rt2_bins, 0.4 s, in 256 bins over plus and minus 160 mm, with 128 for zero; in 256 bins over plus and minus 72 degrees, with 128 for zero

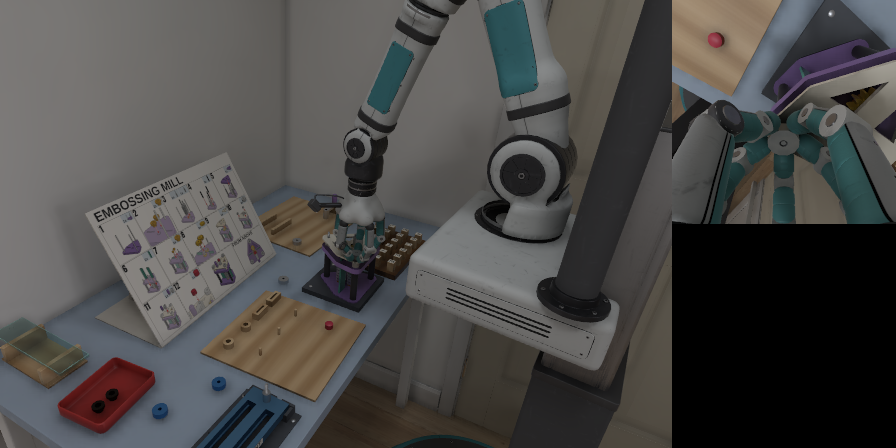R 374 -4 141, 0 0 -100, -24 -97 0, 20, tips 0 -19 146, 17 -6 147, 10 14 146, -11 15 146, -18 -6 146. Base. Camera -65 792 686, 47 -75 -46, -83 -55 5

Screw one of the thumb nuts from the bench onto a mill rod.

0 128 128 128 128 127 51 246 128 128 128 128 128 128 128 128 128 128 128 128 128 128 128 128 128 128
